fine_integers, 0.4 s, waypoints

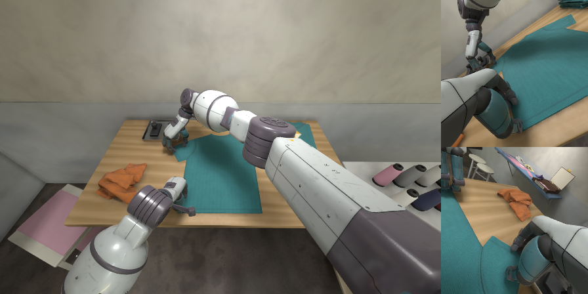R 775 213 28, 0 0 -100, -51 86 0, 36, tips 21 30 153, 30 86 155, 6 87 155. L 483 153 29, 0 0 -100, -100 0 0, 34, tips 21 -30 153, 30 -85 155, 6 -85 154. Base. Head 0 48. Camera 190 0 671, 67 0 -74, 0 -100 0
77469,21272,2752,8263,-30278,1,3578,2136,3019,15300,2972,8611,15483,555,8661,15451,48310,15318,2857,22191,-22205,1,3434,2136,-3038,15300,2961,-8489,15464,596,-8535,15422,0,0,0,2,8369

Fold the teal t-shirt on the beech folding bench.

77470,21272,2211,8266,-30311,8,3592,2151,2989,15305,2975,8657,15438,555,8626,15425,48320,15318,2330,22206,-22214,4,3402,2166,-2977,15325,2958,-8511,15469,594,-8420,15351,52,0,-1,-1,8369
